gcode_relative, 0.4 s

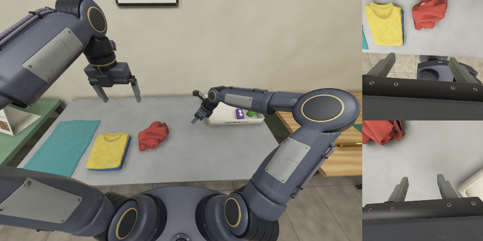R 518 -87 172, 19 33 -92, 85 -53 -1, 59. L 391 215 426, 0 0 -100, 0 -100 0, 110. Base. Head 0 50. Camera 50 0 709, 64 0 -77, 0 -100 0

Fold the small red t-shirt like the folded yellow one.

T1 G91 G1 X-10.1 Y81.8 Z-32.4 A0.9 B-0.6 C14.6 S52.7
T2 G91 G1 X0.0 Y0.4 Z-0.1
